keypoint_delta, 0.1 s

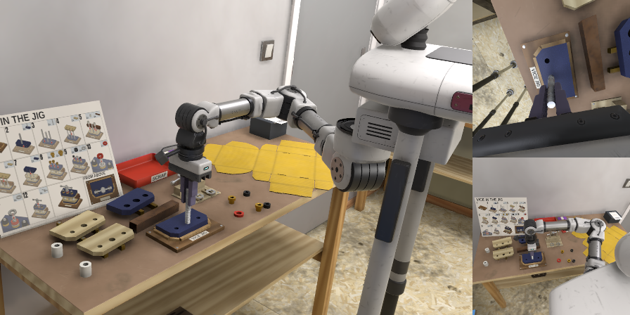R -72 625 1248, 1 100 0, -76 1 65, 14. Base. Camera 1547, 3 37 93, 100 -9 0

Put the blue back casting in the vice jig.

R504499500486500510508500491 B500500500
